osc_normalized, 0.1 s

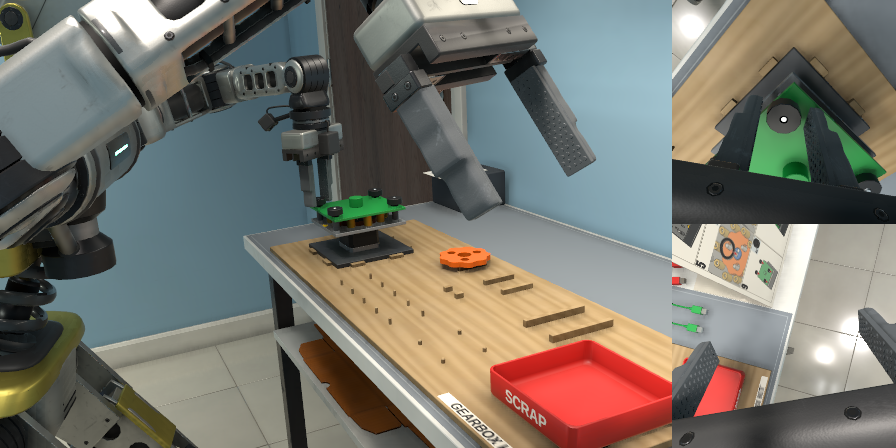R 470 -514 289, 37 -41 -83, -74 -67 0, 110. L 373 250 107, 0 0 -100, 66 75 0, 34. Base. Camera 328 -906 378, 6 96 -27, 99 -9 -8

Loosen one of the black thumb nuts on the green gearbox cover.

[0.000, 0.000, 0.000, 0.000, 0.000, 0.000, -1.00, 0.000, 0.000, 0.000, 0.000, 0.000, 0.000, 0.74, 0.000, 0.000, 0.000]
